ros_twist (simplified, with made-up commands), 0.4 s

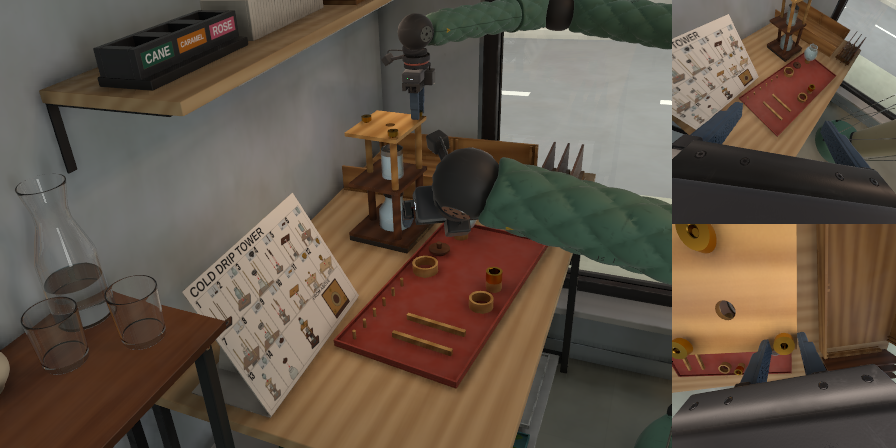R 873 -250 338, 0 -1 -100, -18 -98 1, 37. L 760 486 431, 17 -75 -64, -97 -22 0, 110. Camera 710 1385 927, 21 -85 -49, -98 -20 -9

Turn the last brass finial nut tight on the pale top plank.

right_twist: {linear: {x: -0.001, y: 0.000, z: 0.001}, angular: {x: 0.02, y: 0.01, z: 1.58}}
right_gripper: {position: 0.010}
left_twist: {linear: {x: 0.000, y: 0.000, z: 0.000}, angular: {x: 0.00, y: 0.00, z: 0.00}}
left_gripper: {position: 0.110}
